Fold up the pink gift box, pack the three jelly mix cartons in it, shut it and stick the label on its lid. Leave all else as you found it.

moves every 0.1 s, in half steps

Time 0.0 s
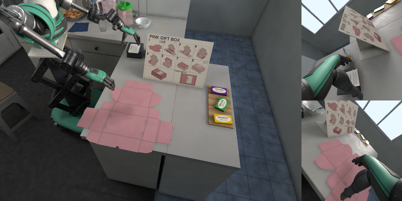C550 R439675422500600501599500512096t515488623i521606624m504606625r487607622l472604602e357566417 L471678531499600499401499488096t515512623i521394624m504394625r487393622l472396602e401658594

hold
B499499499
B498495497
B496489494
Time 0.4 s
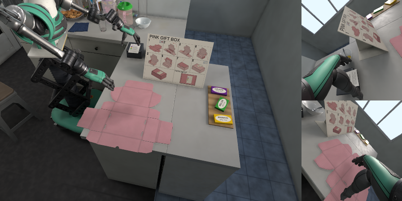C550 R438674421500600500599500511096t515488623i521606624m504606625r487607622l472604602e356566416 L471678529499600499401499488096t515512623i521394624m504394625r487393622l472396602e401658593

B494484491
B492480488
B490475485
B488470482
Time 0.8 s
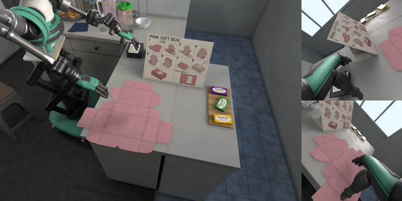C550 R431674407500600501600500507096t515488623i521606624m504606625r487607622l472604602e350565407 L468678513499600499400499492096t515512623i521394624m504394625r487393622l472396602e401658582

B487467480
B486464478
B484460477
B483458475
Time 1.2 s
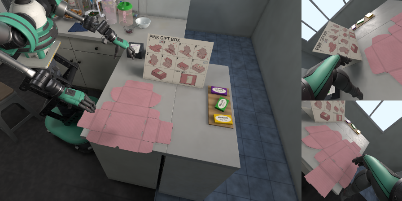C550 R419675384500600501600500501096t515488623i521606624m504606625r487607622l472604602e338566390 L463678488499600499400499499096t515512623i521394624m504394625r487393622l472396602e400658561

R498500498 L498498498 B482456474
B482455473
B482455473
B482455473
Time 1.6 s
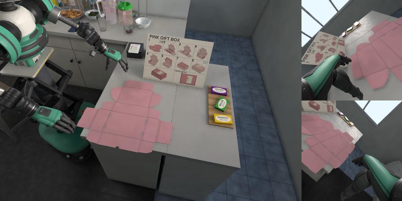C550 R401675358500600501600500492096t515488623i521606624m504606625r487607622l472604602e322566371 L453678458499600500400499507096t515512623i521394624m504394625r487393622l472396602e397658537

B482456474
B482457474
B483459475
B485461477
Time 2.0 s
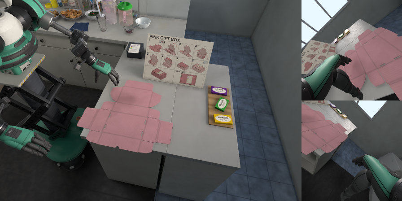C550 R383675334500600501599500485096t515488623i521606624m504606625r487607622l472604602e304566354 L442678430499600500401499515096t515512623i521394624m504394625r487393622l472396602e392658513

B486465479
B487468481
B489472484
B491477486
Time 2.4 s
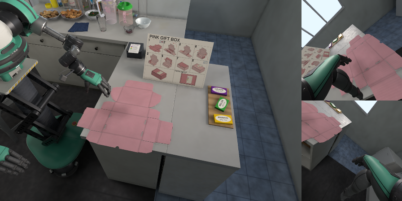C550 R368675319500600501598500480096t515488623i521606624m504606625r487607622l472604602e290566342 L433678411499600500402499520096t515512623i521394624m504394625r487393622l472396602e387658495

B493482489
B495487492
B497492495
hold
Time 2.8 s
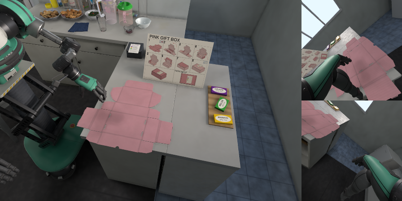C550 R363675313500600501597500477096t515488623i521606624m504606625r487607622l472604602e284566337 L429678404499600500402499522096t515512623i521394624m504394625r487393622l472396602e385658488

hold
hold
Rm500498500
Ri498500500m500481499r500489501l500498501
